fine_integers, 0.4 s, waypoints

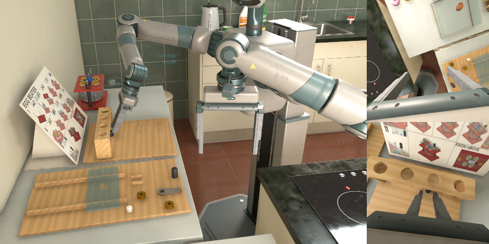R 593 -168 46, 42 -6 -91, -15 -99 0, 34. L 413 475 263, 0 0 -100, 91 -42 0, 128. Base. Camera 807 1164 743, -33 -83 -46, -93 37 -1
59340,-16849,4639,30265,-2223,6705,3385,41318,47511,26315,26459,16929,-13,12800,0,0,0

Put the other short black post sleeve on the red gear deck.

60765,-17085,2930,30268,-2213,6696,3385,41334,47496,26317,26462,16931,-15,12800,0,-1,-4
